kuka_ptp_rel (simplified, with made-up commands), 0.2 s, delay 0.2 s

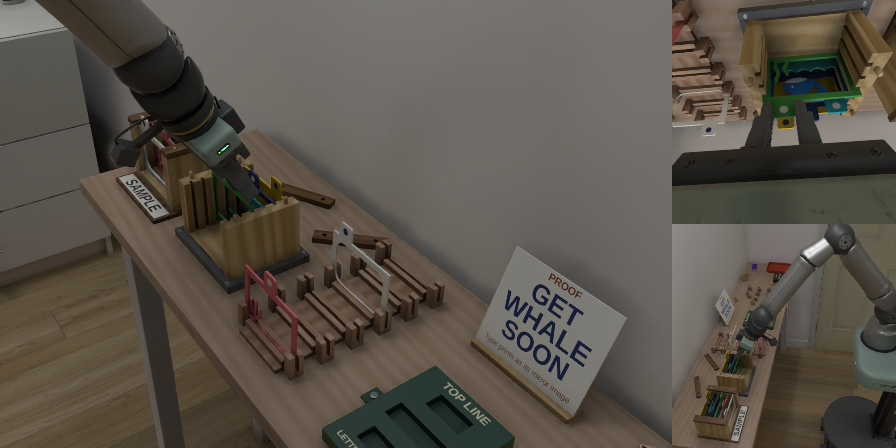R joints -10 35 16 105 -53 23 66, 616 193 128, 46 1 -89, -1 100 0, 24. Torso joints 524. Camera 253 -512 612, 49 66 -57, 82 -58 2

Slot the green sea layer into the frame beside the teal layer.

PTP_REL {A1 -0.30, A2 0.29, A3 -0.41, A4 0.01, A5 -0.35, A6 -0.33, A7 0.43}
GRIP(39.2)
